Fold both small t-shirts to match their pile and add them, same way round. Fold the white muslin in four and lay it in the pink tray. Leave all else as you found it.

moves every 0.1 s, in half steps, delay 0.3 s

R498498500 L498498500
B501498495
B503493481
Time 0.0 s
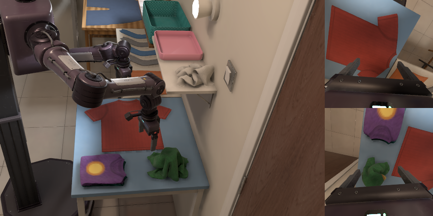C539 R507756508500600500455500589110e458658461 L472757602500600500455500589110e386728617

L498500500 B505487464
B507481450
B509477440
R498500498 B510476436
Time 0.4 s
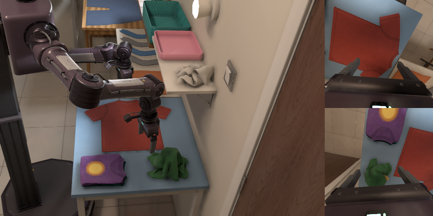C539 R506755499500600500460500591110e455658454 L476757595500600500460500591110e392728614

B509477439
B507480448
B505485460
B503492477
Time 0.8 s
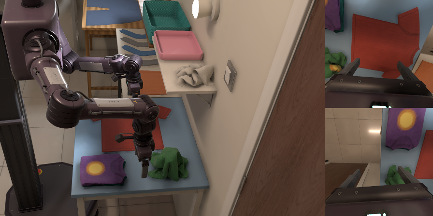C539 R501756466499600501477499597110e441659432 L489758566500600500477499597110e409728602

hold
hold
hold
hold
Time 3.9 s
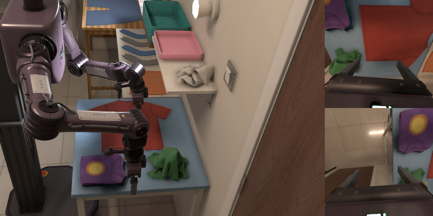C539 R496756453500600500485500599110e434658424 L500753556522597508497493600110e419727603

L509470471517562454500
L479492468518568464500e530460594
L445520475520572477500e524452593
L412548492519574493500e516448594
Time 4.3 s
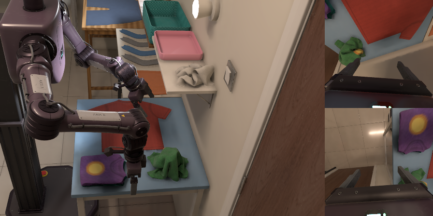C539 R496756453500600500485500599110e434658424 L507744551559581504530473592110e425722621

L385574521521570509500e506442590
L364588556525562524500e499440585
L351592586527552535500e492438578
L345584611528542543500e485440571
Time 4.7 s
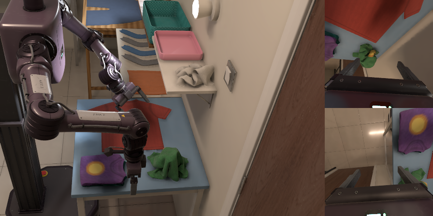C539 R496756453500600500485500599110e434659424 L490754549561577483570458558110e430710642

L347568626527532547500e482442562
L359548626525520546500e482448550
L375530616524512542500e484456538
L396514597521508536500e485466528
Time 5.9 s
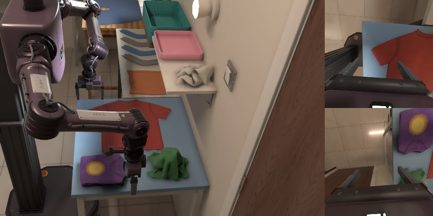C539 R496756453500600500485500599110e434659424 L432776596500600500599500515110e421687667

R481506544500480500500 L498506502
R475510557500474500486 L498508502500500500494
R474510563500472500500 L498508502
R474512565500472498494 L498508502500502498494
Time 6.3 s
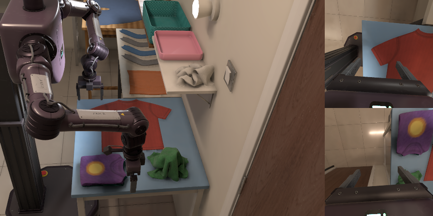C539 R494757459500600500476500597102e435659424 L432776596500600500599500515102e422688667

R472514562500470498500 L498508502
R472514560500470500494 L498506502498500500494
R472514560500470500500e538496518 L496506499
R472514560500472500495e537498520 L498508500500500500495
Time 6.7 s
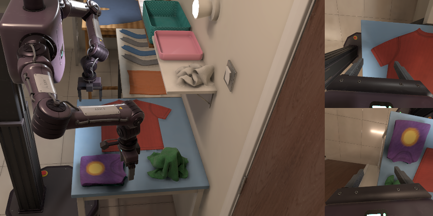C539 R488760472500600500455500590090e439660426 L432778596500600501599500514090e421689666

R475514559500472500500e539506524 L498508500
R473518558500470500494e540508527 L498508502500500500494
R473518557500470500500 L498506502
R473518557500470500494 L498506502500500500494
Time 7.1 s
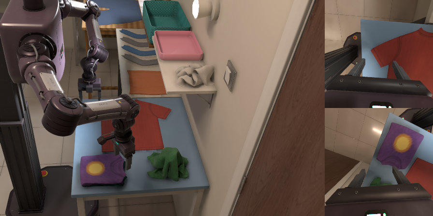C539 R483764486500600500437500577079e447660431 L432780596500600500599500514079e421689666

R473518555500470500500 L496508499
R474518553500472500495 L496508499500500500495
R476518553500472500500 L498508500
R474520553502470500494 L498508500500500498495
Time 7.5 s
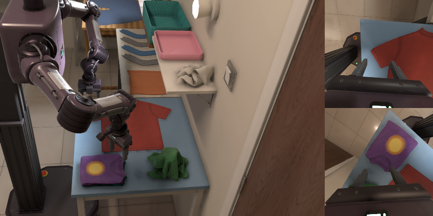C539 R477768498500600500421500561067e456662437 L432782596500600500599500514067e421690666

R476522551502470498500e536514544 L498508500
R474522549500470500495e539512549 L498506500500500500495
R476522549500470500500 L498506500
R476524549500472500494 L498506500500500500495
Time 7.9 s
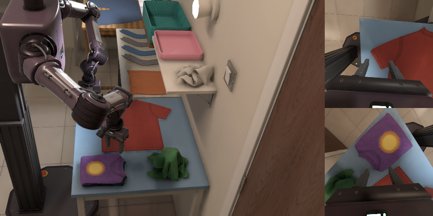C539 R472773509500600500409500541056e464666446 L431784596500600500599500514057e420690666

R475526547500472500500 L498506500
R475526547500470500495 L498508500500500500495
R475526547500470500500 L498508500
R477526545500472498494 L498508500498500500495
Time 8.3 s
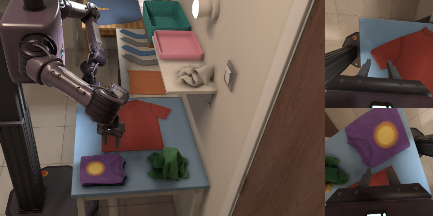C539 R467778520500600500402500520045e471670457 L431785596500600500599500514047e420691666

R477526543500472500500e518518553 L498506500
R480526539500472500500e514518553 L498506500
R483522532500478500500e510516540 L498506500
R486514522502486500500e506510527
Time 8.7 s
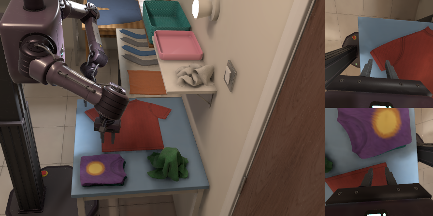C539 R462784530500600499400500498034e476675469 L431787596500600499599500514037e419691666

R493506509502492500500e502504512 L498500500
R498500502500496498497 L498498498502500500497
R498500498500500500497
R498500498500502500497
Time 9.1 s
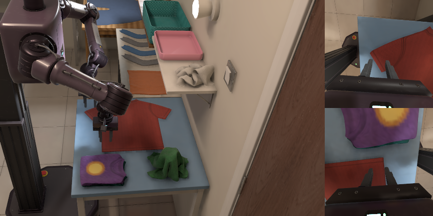C539 R460788535500600500401500485034e477678475 L431788596500600499599500514037e419692666

L500500500
L500500500500500498497
hold
L496500497500500500500
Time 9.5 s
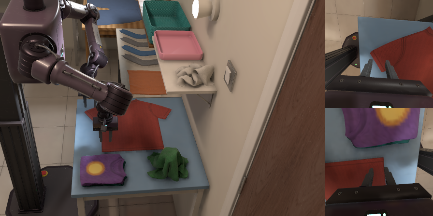C539 R460788535500600500401500486031e477678476 L431788596500600500599500514034e420692666

hold
L498498500
hold
hold
hold
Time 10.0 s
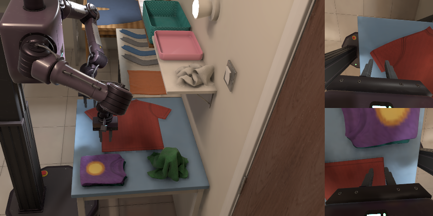C539 R460788535500600500401500486031e477678476 L431788596500600500599500514034e420692666

R496498497
L498498498
hold
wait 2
R498504498 L496506499
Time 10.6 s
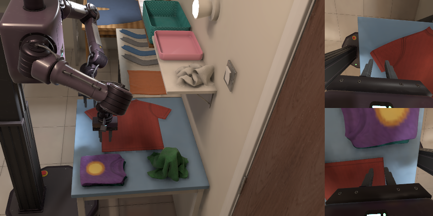C539 R459788535500600500401500486031e477678475 L431788596500600500599500514034e420692666

R499512496 L494512499
R499520496 L492520499
R499526496 L492526497
R498528498 L492528497
R498530498 L496528497
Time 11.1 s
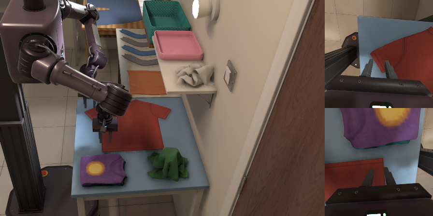C539 R459791535500600500401500486031e477679475 L430791596500600500599500514034e419693665

R498528498 L496528499
R498528498 L496528499
R498522500 L498522500
R498514500 L498514498
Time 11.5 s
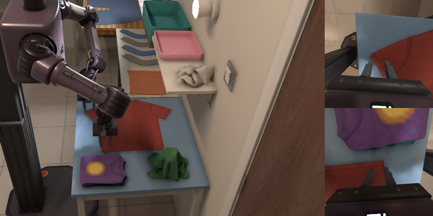C539 R459797534500600500401500486031e476683476 L430797596500600500599500514034e418695664

L498508500
R498506498
hold
hold
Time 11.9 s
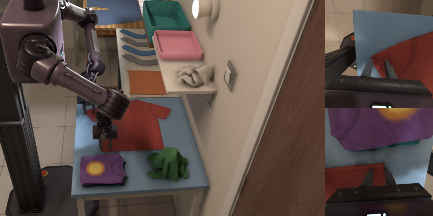C539 R459800534501600500401501486031e475685477 L429800596500600500599500514034e418696664

R498504498500500502495 L500504500500500500494
R498502498500500502490 L500502500500500500490
R500502498500500502490
R502502500500500500490 L502502498500500500490
R504502501 L504502501500500500490
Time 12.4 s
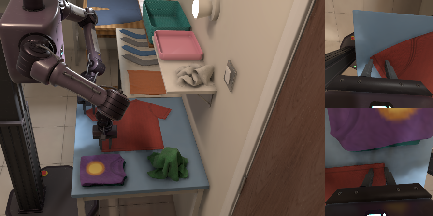C539 R459800534500600500401500486031e475685477 L430800596500600500599500514034e418696664

R502502498500500500490 L506502501500500498490
R504502499500500500490 L506502501
R502502498500500502494 L504502501500500500490
R504502499500500500494 L504502501500500500493
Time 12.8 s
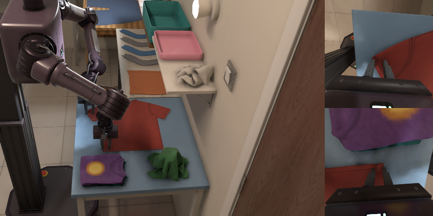C539 R460800535501600500401501486011e475685477 L430800596500600500599500514024e418696664

R502502498500500500500 L506502501500500500493
R504502499 L504502501
R506502499 L504502501500500500495
L504502501
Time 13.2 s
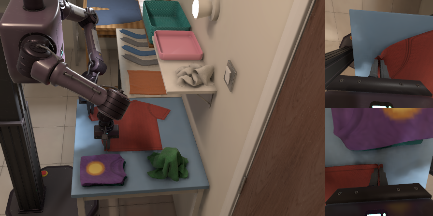C539 R461800535500600500401500485004e475685477 L432800596500600500599500514005e419696663

hold
hold
hold
hold
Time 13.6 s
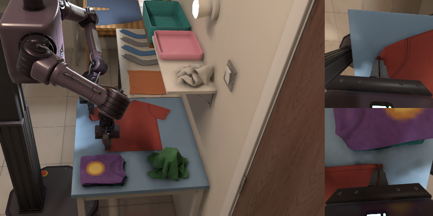C539 R462800535500600500401500485004e475685477 L432800596500600500599500514002e419696663

R500500498 L502492500
R500496498500500502500 L502480500
R500490498499500504500e505488505 L504466501500500502500e512484502
R500484498499500504500 L508456501499500504500
R500484500499500504500 L512454502501500506500
R502486498499500504500 L514456500501500506500
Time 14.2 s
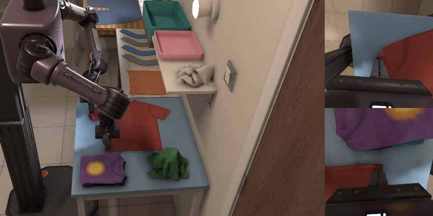C539 R462800535499600500401499485004e476683477 L433797596500600499599501514002e420694664

R504486499499500506500 L518456501499500506500
R506486501499500508500 L522458503499500508500
R506486501499500508500 L530462505499500508500
R508488501499500506500 L536466504501500508500e533476493
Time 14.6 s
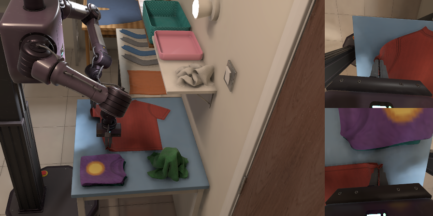C539 R463796535496600499401496486004e476681477 L436787596496600499599504514002e422690665

R508490499499500506500 L538470504501500508500e540468490
R508492499499500508500 L540474504499500508500e538464492
R508492501499500508500 L542480504499500508500e536466489
R510492502499500508500 L542482504499500508500e537468485
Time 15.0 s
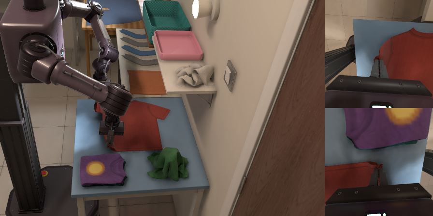C539 R465794535490600498402490486004e477679477 L443779598490599498598510514002e429685664

R512494502499500508500 L544484505499500508500e537468484
R510496502499500508500 L548488505499500508500e535472481
R510498500499500508500 L547496507499500508500e536476475
R510500500499500508500 L545502507499500508500e532484475
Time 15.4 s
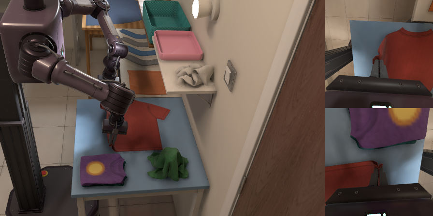C539 R467792535484599497402484486004e478679478 L453775599484599497598516514002e436678661

R510500502498500510500 L546504505499500508500e531496470
R510500502498500510500 L546508505498500510500e534494467
R510502502499500508500 L544512505499500508500e536490463
R510502500499500508500 L543514507499500508500e539486458
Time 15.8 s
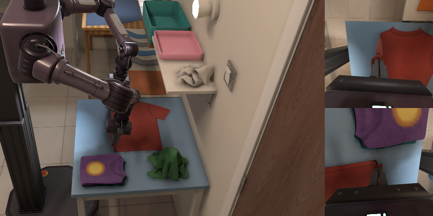C539 R470792536478597496404477486004e478679481 L464775601477597496596523514002e443674656

R508504499498500510500 L541520506498500510500e540490450
R508504499498500510500 L540526506500500510500
R508506501498500510500 L536532504500500510500
R506508501498500512500 L532536503498500510500
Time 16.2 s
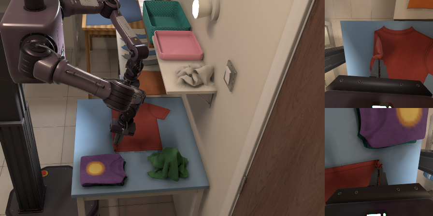C539 R472793536471596495405470486004e478680484 L474778602470595495594530514002e451672647

R504510499498500512500 L532534501499500508500
R502510498498500510500 L516542502498500510500
R500508498498500510500 L512542502498500510500
R500508500498500510500 L508542503498500510500
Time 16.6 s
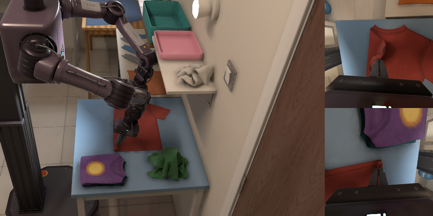C539 R474794537463593494408462487003e478682489 L482785603463593494592538513002e456677635

R500508500499500508500 L504536503501500508500
R498506500499500506500 L502522500501500506500
L500508498500502502500
R498498500 L496500497
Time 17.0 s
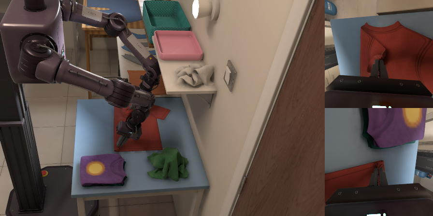C539 R475797537456589493412455487003e478684494 L485795604455589493588545513002e458687618

hold
hold
hold
hold
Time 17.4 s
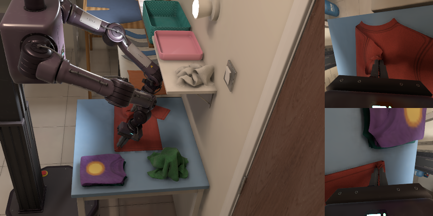C539 R475797537454588493412453487003e477685495 L486797603454588493587547512002e458690612

L492496501
L488494502
hold
hold
